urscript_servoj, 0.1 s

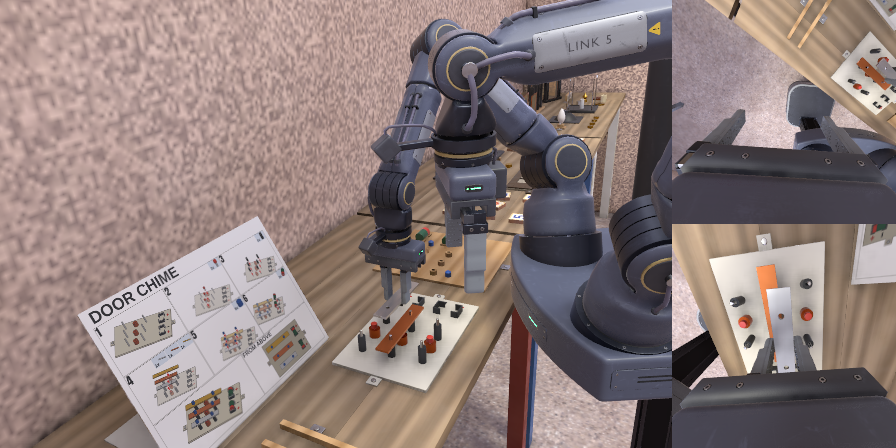R joints -11 44 12 110 -42 43 -2, 410 -65 99, 0 0 -100, 85 -53 0, 27. L joints -11 -4 -10 102 -21 83 3, 350 303 359, 0 0 -100, 0 -100 0, 110. Torso joints 584. Base. Camera 464 883 651, 5 -92 -38, -100 -2 -9
servoj([-0.2004, 0.7646, 0.2106, 1.9182, -0.7374, 0.7459, -0.0319]) # right
rq_move(191) # right
servoj([-0.1851, -0.0634, -0.1753, 1.7728, -0.3647, 1.4442, 0.0593]) # left
rq_move(0) # left
set_torso([0.584])
set_base([0.000, 0.000, 0.0000])

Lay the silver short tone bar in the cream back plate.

servoj([-0.3268, 0.7878, 0.2023, 1.9919, -0.7578, 0.6937, 0.1104]) # right
rq_move(255) # right
set_base([0.000, 0.000, 0.0001])
